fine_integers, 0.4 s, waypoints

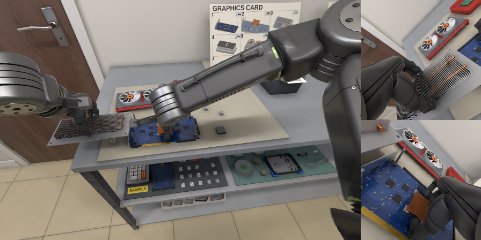R 472 -8 11, 0 0 -100, 100 3 0, 33, tips 13 8 91, 13 69 91, 5 38 53, -9 36 47, -18 35 43. L 450 183 90, 0 -1 -100, -100 -1 0, 53, tips 13 -6 105, 20 -72 105, 5 -72 106, -9 -36 47, -18 -35 43. Base. Camera 134 -10 386, 70 -10 -71, -14 -99 0
47165,-767,1118,-21907,-22494,9,3267,1252,815,9141,1282,6910,9103,529,3774,5280,-882,3561,4743,-1838,3487,4319,44960,18327,8986,22306,-22039,64,5320,1301,-606,10474,1971,-7183,10522,468,-7190,10555,-872,-3596,4671,-1825,-3481,4298,0,0,0

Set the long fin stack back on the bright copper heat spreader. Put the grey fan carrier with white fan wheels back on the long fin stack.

47141,-1611,7192,-21724,-22680,25,3173,1253,912,9046,1276,6925,9106,529,3699,6026,-859,3387,5154,-1836,3343,4620,45766,11700,8881,22312,-22043,57,3836,1383,-2202,10372,1907,-6347,10532,505,-6338,10421,-901,-3540,4705,-1792,-3478,4305,16,0,0
